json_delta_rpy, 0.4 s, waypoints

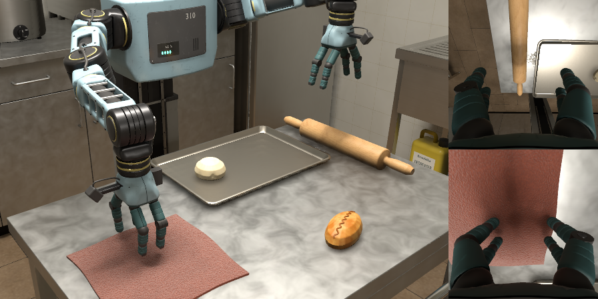R 613 -433 31, 0 0 -100, -100 3 0, 73, tips 19 -45 131, 19 45 131, -19 45 131, -19 -45 131. L 543 186 202, 0 0 -100, 0 -100 0, 112, tips 19 66 131, 19 -66 131, -19 -66 131, -19 66 131. Camera 1348 -817 589, -71 57 -43, 62 78 0

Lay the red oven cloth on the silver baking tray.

{"right": {"position": {"x": 2.8, "y": 3.4, "z": -10.6}, "rotation": {"roll": -0.3, "pitch": -0.3, "yaw": 0.0}, "thumb": {"thumb_x": 0.0, "thumb_y": -0.5, "thumb_z": -0.1}, "index": {"index_x": 0.0, "index_y": 0.0, "index_z": -0.1}, "middle": {"middle_x": 0.0, "middle_y": -0.4, "middle_z": 0.0}, "ring": {"ring_x": 0.0, "ring_y": 0.4, "ring_z": -0.1}}, "left": {"position": {"x": 0.2, "y": 0.1, "z": -0.1}, "rotation": {"roll": 0.0, "pitch": -0.1, "yaw": 0.0}}}
